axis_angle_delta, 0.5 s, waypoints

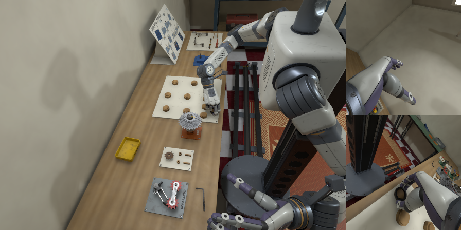R 315 -106 20, 0 0 -100, -44 90 0, 38, tips 15 19 125, 24 73 126, 6 72 126, -10 41 59, -21 41 53. L 257 538 448, 95 -30 14, -24 -91 -35, 96, tips 15 12 123, 21 -106 124, 4 -106 125, -13 -107 122, -28 -104 102. Base. Camera 287 715 890, 21 -64 -74, -97 -21 -9

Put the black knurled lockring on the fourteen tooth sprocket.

right position: 0.3 0.5 3.7; rotation: -0.04 0.00 1.00 14.7; gripper: 2.3; thumb: 0.0 0.6 -0.1; index: -0.1 -0.4 0.0; middle: 0.0 -0.4 -0.1; ring: 0.0 0.0 0.0; little: 0.0 0.0 0.0
left position: 0.0 0.0 0.0
base: 0.0 0.0 0.0
